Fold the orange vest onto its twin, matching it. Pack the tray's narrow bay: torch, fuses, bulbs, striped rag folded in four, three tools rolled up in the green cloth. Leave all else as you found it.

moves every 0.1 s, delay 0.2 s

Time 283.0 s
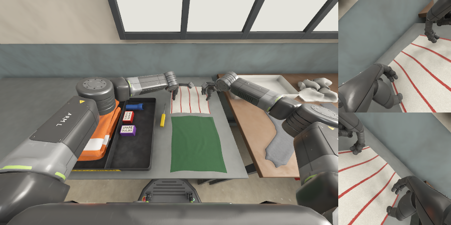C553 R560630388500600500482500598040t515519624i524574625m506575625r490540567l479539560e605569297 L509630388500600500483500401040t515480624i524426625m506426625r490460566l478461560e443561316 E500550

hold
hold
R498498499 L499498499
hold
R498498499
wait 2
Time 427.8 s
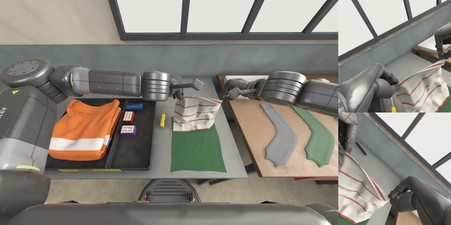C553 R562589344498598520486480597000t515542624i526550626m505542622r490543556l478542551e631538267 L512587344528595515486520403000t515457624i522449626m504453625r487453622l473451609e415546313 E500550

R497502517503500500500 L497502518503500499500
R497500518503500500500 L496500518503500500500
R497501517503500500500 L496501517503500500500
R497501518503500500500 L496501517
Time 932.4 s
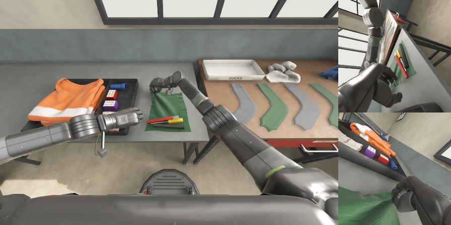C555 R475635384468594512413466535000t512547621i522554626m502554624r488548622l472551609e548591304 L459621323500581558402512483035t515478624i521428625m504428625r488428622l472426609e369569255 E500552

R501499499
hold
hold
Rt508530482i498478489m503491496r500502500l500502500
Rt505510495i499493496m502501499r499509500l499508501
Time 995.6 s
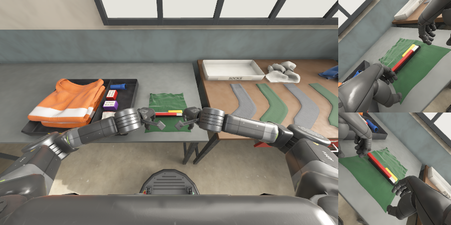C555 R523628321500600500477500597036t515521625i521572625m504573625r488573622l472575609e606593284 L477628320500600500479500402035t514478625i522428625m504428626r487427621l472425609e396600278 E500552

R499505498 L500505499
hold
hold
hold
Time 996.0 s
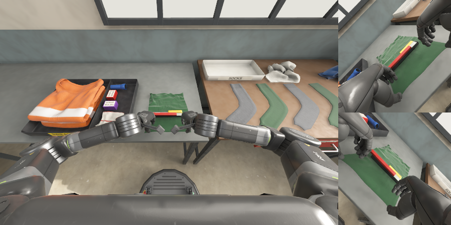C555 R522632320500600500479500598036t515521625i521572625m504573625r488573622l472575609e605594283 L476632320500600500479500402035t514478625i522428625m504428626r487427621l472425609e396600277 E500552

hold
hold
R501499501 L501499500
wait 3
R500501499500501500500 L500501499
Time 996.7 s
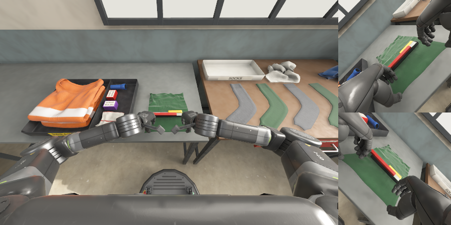C555 R523632320500600500478500598036t515521625i521572625m504573625r488573622l472575609e606594283 L477632320500600500479500402035t514478625i522428625m504428626r487427621l472425609e396601277 E500552

R500503499 L501502499
R500505499 L500504498
R500505499 L500505498
R500506499 L500506498500499499500
R500506499500500501500 L501506499
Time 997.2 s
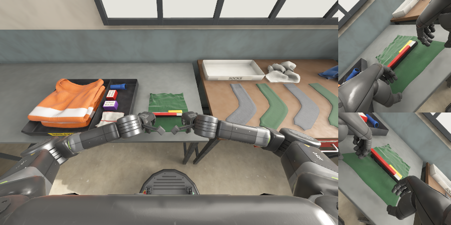C555 R523633320500600500479500598036t515521625i521572625m504573625r488573622l472575609e605595282 L477633319500600500479500402035t514478625i522428625m504428626r487427621l472425609e396601276 E500552

R500505499 L500505499
R501504499 L500504499
hold
hold
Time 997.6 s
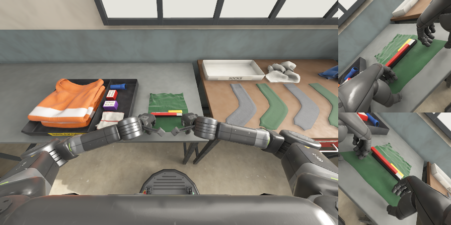C555 R523636320500600500479500598036t515521625i521572625m504573625r488573622l472575609e606596281 L477636319500600500480500402035t514478625i522428625m504428626r487427621l472425609e396602275 E500552

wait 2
R500500500 L500500500
R500502500 L500502500
R500504500 L500503499
R500504499 L500504499
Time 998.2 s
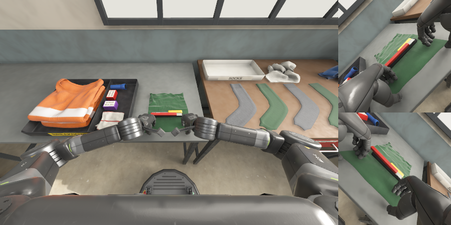C555 R523637320500600500479500598036t515521625i521572625m504573625r488573622l472575609e606596281 L477637319500600500480500402035t514478625i522428625m504428626r487427621l472425609e396602275 E500552

R500504499 L500504499
Ri500501500 L500504500
Lt501501500m500499500
R500503500m501500500
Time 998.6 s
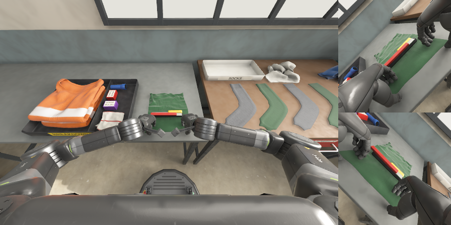C555 R523637320499600500479500598036t515522625i521572625m504572625r488573622l472575609e606596281 L477637319501600501480501402035t514478625i521428625m504428625r487427621l472425609e396603274 E500552

Rt500499499 Li499500500
L500503499
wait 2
Rt500500501
Ri501502501m499501501 Lt502501500
hold
Rt500504500i500496500m500495500r500495500l500494500 L500503500t501495500i500505500m500505500r500505500l501505500
R500503501t500505500i500495500m500495500 Lt500491500i500510500m500510500l501510500
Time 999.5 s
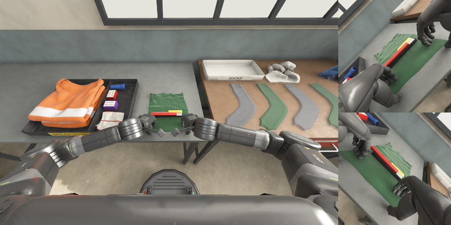C555 R523637320499600501479499598036t515521624i521572625m504572625r488573622l472575609e606597281 L477637319501600500480500402036t515478624i521428625m504428625r487427621l472425609e396603275 E500552

Rt500506500i500494500m500495500r500495500l500495500 L500503501t501494499i500502500m500501500r500505500l500505500
R500503502i500495500m500495500r500495500l500495500 L500503502t502479494i500510497m500504498r500506500l500505500
Rt500506500i500494500m500495500r500495500 L500502502t504465486i500518494m500509497r500506500l500504500
R500503502t500506500 L500502502t505460479i499523491m501512496
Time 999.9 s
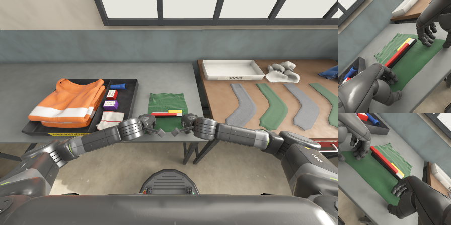C555 R522637321499600500479499598026t515525625i521567626m504566625r488566622l472567609e606596281 L477637320501600500480500402019t516468623i521435624m504434624r487434622l472433610e396603275 E500552

Rt501509498i500496499m500498499r500494500l500495500 Lt504475486i499516494m501509497r500503500l500503500
R500503501t502518495i499491497m500496498r500494500l500494500 L501501502t503485492m500505499r500504500l500504500
R500502501t502520494i499489497m500495499r500495500 Lt499521509i501494503m499494504r500499500l500499500
R500502501t501513496i500492498m500496499 L500502502i501493503
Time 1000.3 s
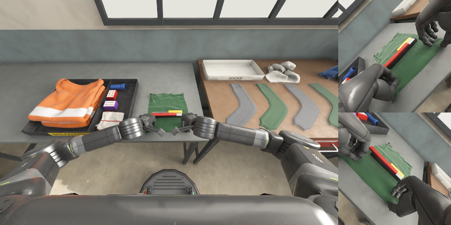C555 R522637321499600500479500598015t515532624i521562625m504562625r488561622l472563609e606596281 L477638320501600500480500402000t516447616i520443623m505444621r488439622l472437610e396603275 E500552

R500499500m500497500r500498500l500498500 L500500500i502492503
Ri500494498r500498500l500498500 Lt500509502i502491503m500496502
Rt500507497m500497499r500498500l500498500 Lt500509501m500497501l500499500
Ri499493498r500498500l501498500 Lt500507501i501493502m500497501
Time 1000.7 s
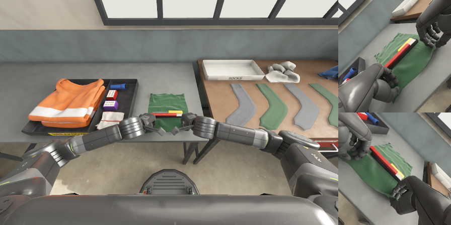C555 R522637322499600500479500598000t516542621i521557624m504558624r488556622l472558609e605597281 L477637321501600500480500402011t515465624i521440625m504439625r487437622l472436610e397603275 E500552

Rt500508497 Lt500505501
R500500500m500498500
Rt501511496i500491497m500497500r500499500 Li500494501
Rt501512495l500499500
R500501500i500490497m501496499r500498500 Lt501501501
Rt501513495l500499500 Lt501500501i500495501
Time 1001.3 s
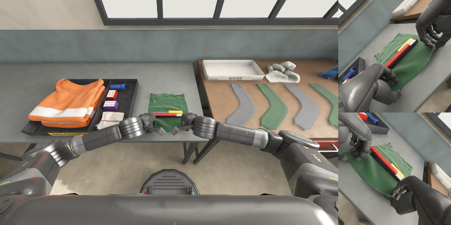C555 R522637322499600500479500598000t516542622i521556625m504556624r488553622l473555609e605597281 L477637320501600500480500402019t515470625i521436626m504437626r487437622l472435610e397603275 E500552

Rl500499500
Ri499489496m500496498l500499500 Li500496501
R500501500t501514494r500499500l500499500 Lt501501500i500497501m501500500
hold
Lt500501500i500498500m500501500
hold
R500500500 Li500498500
Lt500500499
Li500499500
Li499500500
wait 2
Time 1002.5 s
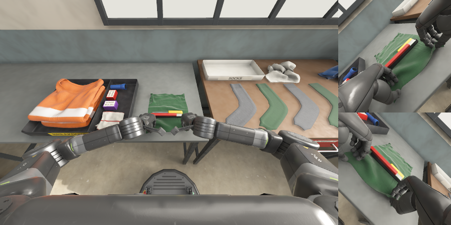C555 R522637321499600500479500598000t516542622i521556625m504555624r488552622l473554609e605597281 L477637321501600500480500402017t515469624i520437625m504438625r487437622l472435610e397603275 E500552

L499500499
L499498499t500499501i501500501
L499496500
L499495500i501501500
L500494500
L500494499
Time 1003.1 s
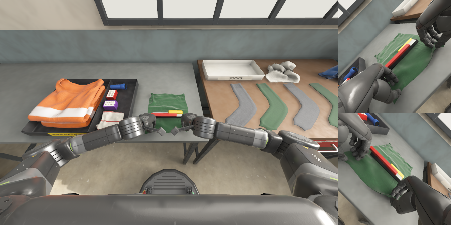C555 R522637321499600500479500598000t516542622i521556625m504555624r488552622l473554609e605597281 L477636320500600500480500402017t515469625i521436626m504438626r487437622l472435610e397602275 E500552

hold
hold
hold
hold
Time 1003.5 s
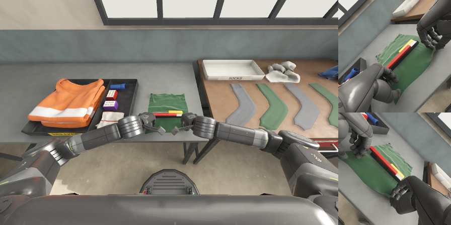C555 R522637321499600500479500598000t516542622i521556625m504555624r488552622l473554609e605596281 L477635320500600500480500402016t515468625i521437626m504438626r487437622l472435610e397602276 E500552

hold
L500499498501500500500t500505500i500496500m500495500r500495500l500496500
L500498497503500500500t500510500i500490500m500490500r500490500l500490500
L500498495503500500500t500510500m500490500r500490500l500490500
L500498495503501500500
L500499495503501500500
L500499496504500499500
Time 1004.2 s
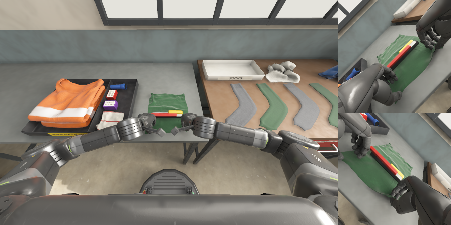C555 R522637321499600500479500598000t516542622i521556625m504555624r488552622l473554609e605596281 L477634319500600503480503402035t515478625i521428626m504428626r487427622l472425610e396602274 E500552

hold
L500499499501500500500
L500499500
hold
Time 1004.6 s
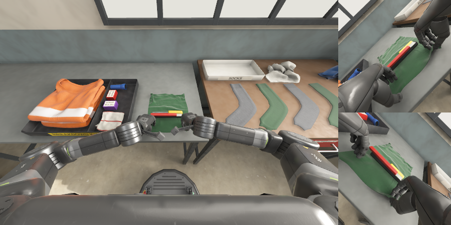C555 R522637321499600500479500598000t516542622i521556625m504555624r488552622l473554609e605597281 L477634318501600507480507402037t515479625i521427626m504427626r487426622l472424610e395603273 E500552

hold
L500501500
L500504501
L500505502
L500504502
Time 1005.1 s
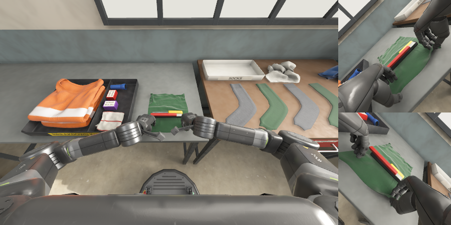C555 R522637321499600500479500598000t516542622i521556625m504555624r488552622l473554609e605597281 L477634318501600507479507402037t515479625i521427626m504427626r487426622l472424610e395603273 E500552

L500502501
L500501500
hold
hold
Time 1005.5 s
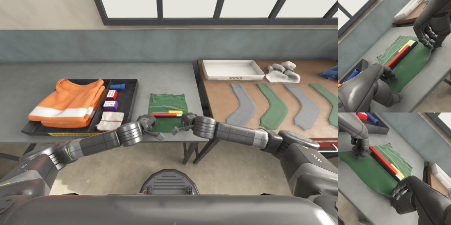C555 R522637321499600500479500598000t516542622i521556625m504555624r488552622l473554609e605597281 L477636319501600507479507402037t515479625i521427626m504427626r487426622l472424610e395603272 E500552

hold
L500501500
L500503500
L500504500
L500505500
L500504500
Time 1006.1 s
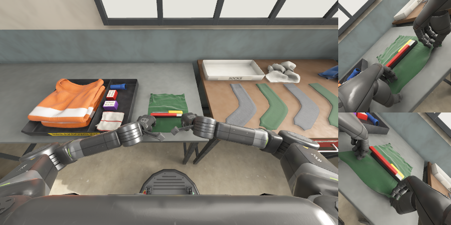C555 R522637321499600500479500598000t516542622i521556625m504555624r488552622l473554609e605596281 L477637319501600507479507402038t515479625i521427626m504427626r487426622l472424610e395603272 E500552

hold
Lt500501500
L500503500500500500500
hold
Lt501501500
hold
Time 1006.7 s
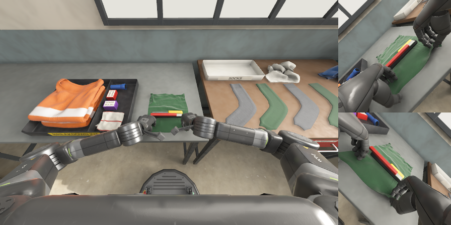C555 R522637322499600500479500598000t516542622i521556625m504555624r488552622l473554609e605597281 L477637319501600506479506402038t515480624i521427626m504427626r487426622l472424610e395604273 E500552

hold
Lt501495500i500506500m500506500r500506500l500504500
Lt500489500m500511499r500511500l500510500
L500503501i500507499m500506499r500505500l500510500
Lt501495500i500506500m500505500r500505500l500505500
L500502502t501496500l500502500
L500502502t501495499i499502500m500501500
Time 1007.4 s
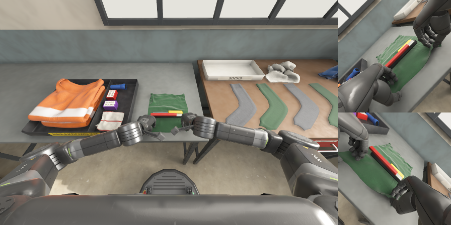C555 R522637322500600500479500598000t516542622i521556625m504555624r488552622l473554609e605597281 L477637319501600506479506402024t514473624i521434626m504435625r487435622l472433610e396604273 E500552

L500502502t502481494i499509497m500505498
L500502502t503470489i499515495m500508497
L501501502t502478492i500511496r500506500l500506500
L501500501t499514505i501493502m500496502r500501500l500500499
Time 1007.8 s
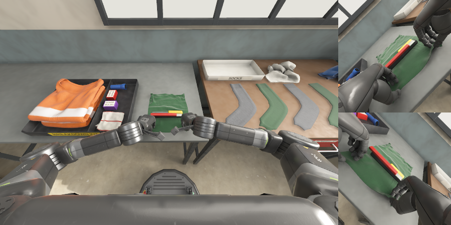C555 R522637321499600500479500598000t516542622i521556625m504555624r488552622l473554609e605597281 L477637319501600506479506402012t516466623i521440625m504438625r487437622l472435610e396604273 E500552

L501501501t499523507i500491502r500499500
Lt499525507i500491502m500495502
Lt499518503i500495501
Lt499515503i500501500
